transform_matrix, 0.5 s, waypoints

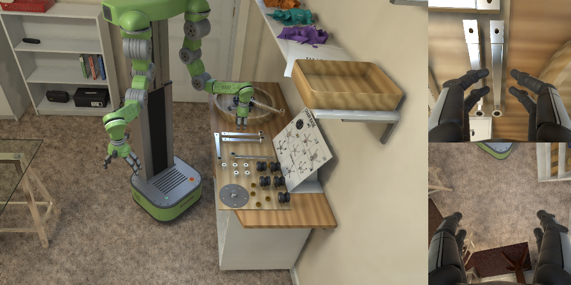R 326 -512 974, 0 0 -100, 86 52 0, 126, tips 18 -74 147, 18 74 147, -18 74 147, -18 -74 147. L 424 242 872, -1 1 -100, -70 72 1, 36, tips 18 25 146, 18 -26 146, -18 -26 146, -18 26 147. Base. Camera 1225 -994 1978, -47 59 -65, 74 67 7
right matrix: -0.517 0.856 -0.002 0.326 0.856 0.517 0.001 -0.512 0.002 -0.001 -1.000 0.974; gripper: 0.126; thumb: 0.018 -0.074 0.147; index: 0.018 0.074 0.147; middle: -0.018 0.074 0.147; ring: -0.018 -0.074 0.147
left matrix: -0.716 -0.698 -0.008 0.424 -0.698 0.716 0.010 0.242 -0.002 0.013 -1.000 0.872; gripper: 0.036; thumb: 0.018 0.025 0.146; index: 0.018 -0.026 0.146; middle: -0.018 -0.026 0.146; ring: -0.018 0.026 0.147
base: 0.000 0.000 0.000

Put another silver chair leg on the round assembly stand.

right matrix: -0.524 0.852 -0.005 0.325 0.852 0.524 0.004 -0.511 0.006 -0.002 -1.000 0.975
left matrix: -0.714 -0.700 -0.004 0.425 -0.700 0.714 -0.001 0.238 0.003 0.002 -1.000 0.861; thumb: 0.018 0.026 0.146; middle: -0.018 -0.025 0.146; ring: -0.018 0.025 0.146
